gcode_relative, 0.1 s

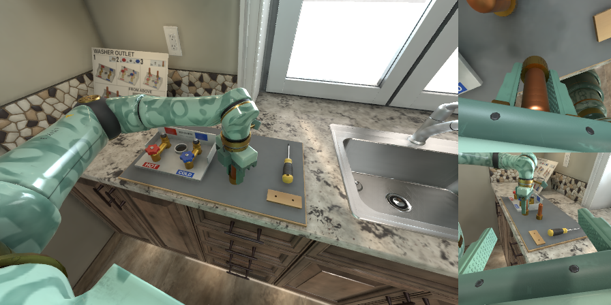R 340 -294 266, 30 95 -7, 91 -27 31, 110. L 436 133 81, 1 -1 -100, -51 -86 0, 34. Base. Camera 140 30 471, 67 27 -69, 38 -93 0

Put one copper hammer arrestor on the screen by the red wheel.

T2 G91 G1 X3.3 Y16.2 Z6.8 A-0.2 B0.3 C9.6 S23.5
